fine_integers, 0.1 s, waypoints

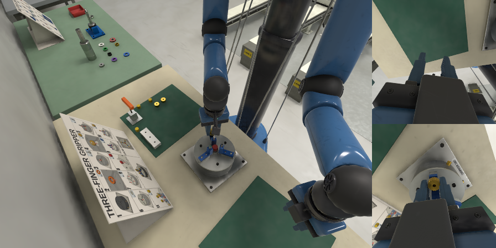R 393 73 129, -1 1 -100, -82 57 1, 24. L 490 426 223, 0 0 -100, -48 -88 0, 35. Base. Camera 730 321 763, -37 -44 -82, -72 69 -5
39318,7343,12938,14607,-27748,-146,2446,48972,42615,22289,30412,-7822,20,3454,0,0,0

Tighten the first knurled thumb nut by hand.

39310,7354,12975,14713,-27701,-170,2751,48933,42619,22299,30437,-7963,-10,3454,22,-4,1
